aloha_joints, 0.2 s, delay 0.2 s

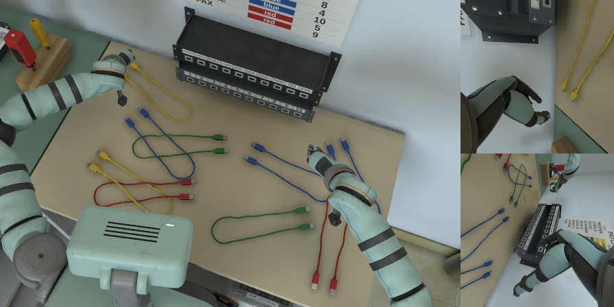R joints 98 100 -66 121 106 -53 -16, 534 -270 244, 63 -23 -74, 35 94 0, 60, tips 13 -11 103, 13 88 104, 5 37 62. L joints 97 73 -80 92 72 -77 42, 668 354 142, 20 61 -76, -95 32 1, 12, tips 13 -22 104, 13 -55 105, 5 -37 62. Torso joints 177. Base. Camera 30 -172 1219, 41 11 -91, 33 -94 3
[1.693, 1.273, -1.398, 1.609, 1.259, -1.342, 0.740, 0.15, 0.013, -0.022, 0.104, 0.013, -0.055, 0.105, 0.005, -0.037, 0.062, 1.712, 1.742, -1.146, 2.118, 1.847, -0.928, -0.276, 0.75, 0.013, -0.011, 0.103, 0.013, 0.088, 0.104, 0.005, 0.037, 0.062, 0.177, 0.000, 0.000, 0.000]

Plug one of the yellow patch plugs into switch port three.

[1.552, 1.140, -1.479, 1.473, 0.918, -1.146, 0.766, 0.16, 0.013, -0.021, 0.104, 0.012, -0.057, 0.105, 0.005, -0.037, 0.062, 1.709, 1.744, -1.146, 2.120, 1.845, -0.925, -0.276, 0.74, 0.013, -0.010, 0.103, 0.014, 0.089, 0.104, 0.005, 0.036, 0.062, 0.178, 0.000, 0.000, 0.000]
